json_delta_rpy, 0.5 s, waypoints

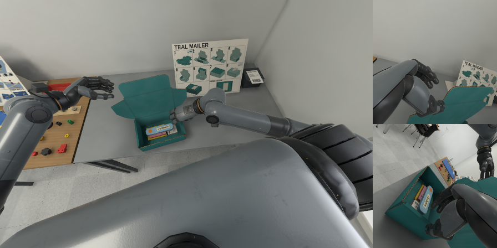R 403 -99 912, 32 10 -94, 11 98 14, 36, tips 17 21 123, 26 73 125, 6 73 125, -15 74 121. L 535 147 1080, -6 -86 -51, -100 4 4, 39, tips 17 -19 123, 26 -75 125, 6 -75 125, -15 -75 121. Base. Head -20 63. Camera 111 -22 1457, 43 -16 -89, -34 -94 0

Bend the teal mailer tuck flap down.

{"right": {"position": {"x": -2.4, "y": -6.9, "z": -60.5}, "rotation": {"roll": 0.0, "pitch": -6.3, "yaw": 6.8}, "thumb": {"thumb_x": 0.1, "thumb_y": -0.5, "thumb_z": -0.1}, "index": {"index_x": -0.1, "index_y": 0.4, "index_z": -0.1}, "ring": {"ring_x": -0.5, "ring_y": 0.7, "ring_z": 0.0}}, "left": {"position": {"x": -2.1, "y": -53.8, "z": 0.3}, "rotation": {"roll": -0.2, "pitch": -0.3, "yaw": 0.3}, "thumb": {"thumb_x": 0.1, "thumb_y": 0.2, "thumb_z": 0.0}, "index": {"index_x": -0.2, "index_y": 0.0, "index_z": 0.0}, "ring": {"ring_x": 0.2, "ring_y": -0.1, "ring_z": 0.0}}}
